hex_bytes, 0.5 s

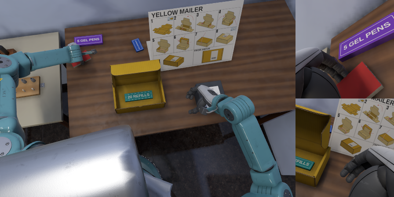R 173 762 252, -42 90 -13, 1 15 99, 48, tips 15 15 125, 21 79 125, 4 78 125. L -344 941 560, 0 100 0, 52 0 -85, 53, tips 16 -12 124, 21 -80 126, 4 -81 125. Base. Camera 1736, 1 94 34, 100 -1 0

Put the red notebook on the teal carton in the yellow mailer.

8008008008008008007E98008008008008008008008008007A8A0645E70F8007E5997800800800800800800800800800800800800
